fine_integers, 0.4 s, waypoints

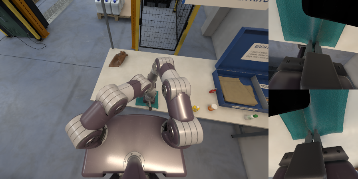R 471 -140 843, -1 0 -100, 16 99 0, 10. L 343 -123 844, 1 -1 -100, -17 -99 1, 12. Base. Head 0 62. Camera 8 -2 1751, 47 0 -88, 0 -100 0
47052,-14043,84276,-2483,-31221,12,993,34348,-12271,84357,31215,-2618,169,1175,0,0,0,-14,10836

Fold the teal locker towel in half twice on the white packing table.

47003,-13998,88652,-2464,-31197,40,542,34264,-12235,88707,31244,-2613,117,650,3,6,3,-21,10837
